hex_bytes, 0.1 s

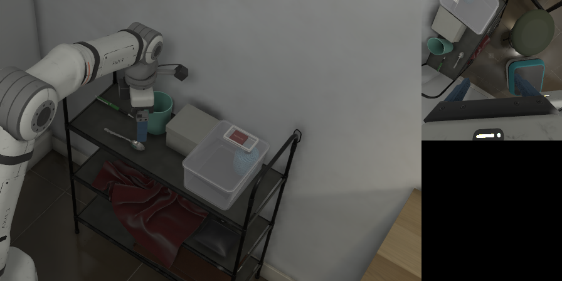R -55 1180 1071, -1 100 0, 17 0 -99, 101. Camera 1522, 7 76 65, 100 -9 0

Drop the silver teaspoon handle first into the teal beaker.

7F77418B37F67D48A571A
